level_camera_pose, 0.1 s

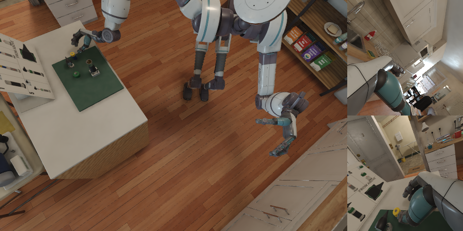R -499 988 775, -68 55 -48, -57 0 82, 44, tips 22 26 153, 30 90 154, 5 90 155. L 476 710 168, -96 5 -27, -26 11 96, 119, tips 21 13 152, 30 -130 154, 6 -130 154. Base. Camera 1070, 10 94 33, 99 -11 0
R375747444432555452443500582044t500500500i500500500m500500500 L619678292404505473474511596119t500500500i500500500m500500500 B500500500

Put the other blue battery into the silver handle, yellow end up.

R375748443432555452443500582044
